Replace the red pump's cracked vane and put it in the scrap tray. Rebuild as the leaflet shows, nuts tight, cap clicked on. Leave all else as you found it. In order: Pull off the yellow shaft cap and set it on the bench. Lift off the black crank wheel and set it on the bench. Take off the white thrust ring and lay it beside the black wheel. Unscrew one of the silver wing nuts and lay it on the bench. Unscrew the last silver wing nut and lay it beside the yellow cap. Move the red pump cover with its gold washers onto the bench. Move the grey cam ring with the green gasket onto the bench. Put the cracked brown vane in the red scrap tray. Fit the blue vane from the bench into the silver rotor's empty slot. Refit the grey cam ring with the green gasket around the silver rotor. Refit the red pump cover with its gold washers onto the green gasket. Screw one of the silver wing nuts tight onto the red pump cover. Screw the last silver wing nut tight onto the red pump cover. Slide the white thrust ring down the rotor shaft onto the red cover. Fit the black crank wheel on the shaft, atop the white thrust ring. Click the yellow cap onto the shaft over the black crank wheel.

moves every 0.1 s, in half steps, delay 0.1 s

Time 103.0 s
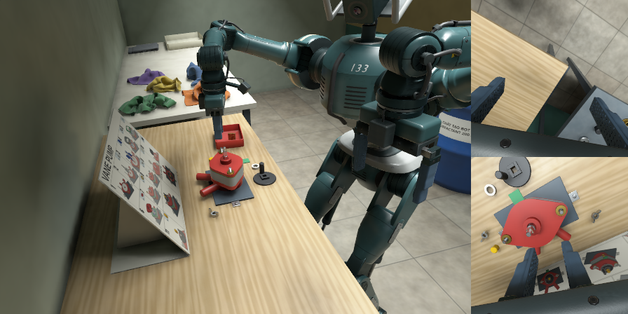C529 R479605463500600500487500401032e485552540 L558587370499600500550500414110e631537387

R476534404500538500500
R479568415498538501500
R483590431498538501500
R486604449498538501500
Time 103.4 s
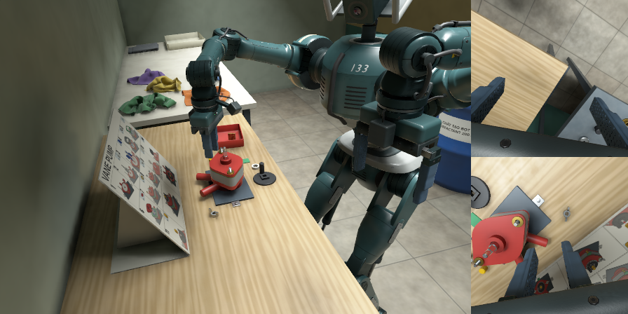C529 R475616447501600500463501407032e487558521 L558587370499600500550500414110e631537387

R488612462500534503500
R492616471500532503500
R494612482498528501500e503554473
R496604491498524501500e503548480
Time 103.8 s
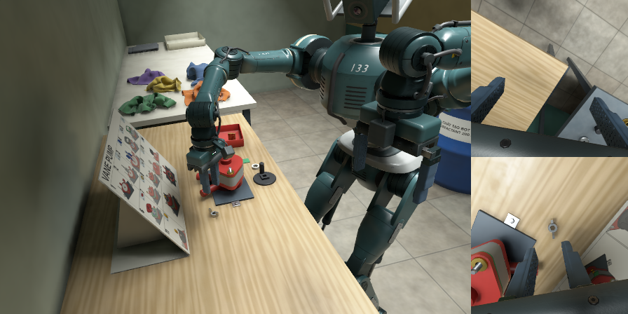C529 R473639441501600501442501418032e488570513 L558587370499600500550500414110e631537387

R499576496498516501500
R502536499
hold
R498500501
